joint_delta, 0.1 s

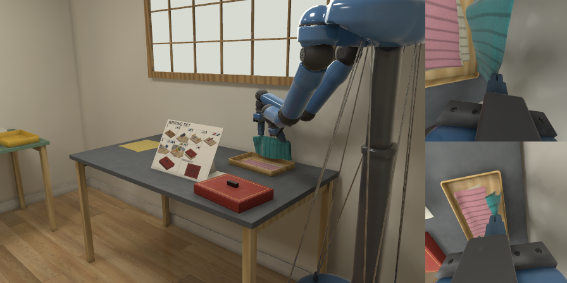R joints 17 30 77 0 -107 -5, 586 -375 174, 0 0 -100, -22 -98 0, 2. L joints -48 39 51 32 -69 30, 435 -345 160, -13 -59 -80, -17 -78 60, 2. Torso joints 770. Base. Camera -344 1499 654, 55 -80 -25, -83 -56 -2

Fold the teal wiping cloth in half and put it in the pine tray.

R500500496500504500499 L499500498501503499498 B500500500
